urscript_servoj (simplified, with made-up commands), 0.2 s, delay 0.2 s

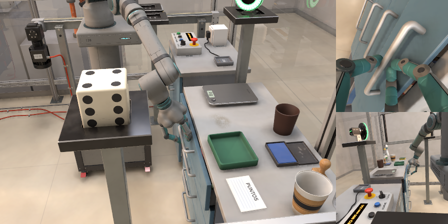R joints -23 74 17 29 32 53 -85, 705 365 82, 0 47 -88, 0 88 47, 12, tips 0 -30 180, 8 3 180, -9 3 180. Camera 1642 194 836, -83 9 -55, 11 99 -1
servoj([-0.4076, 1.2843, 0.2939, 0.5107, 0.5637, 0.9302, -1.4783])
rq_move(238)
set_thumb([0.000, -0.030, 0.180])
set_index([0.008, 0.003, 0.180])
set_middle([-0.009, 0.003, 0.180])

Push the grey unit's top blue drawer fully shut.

servoj([-0.4186, 1.2986, 0.2839, 0.4977, 0.5618, 0.9313, -1.4654])
rq_move(255)
set_thumb([0.000, -0.014, 0.174])
set_index([-0.007, -0.004, 0.169])
set_middle([0.006, -0.003, 0.169])
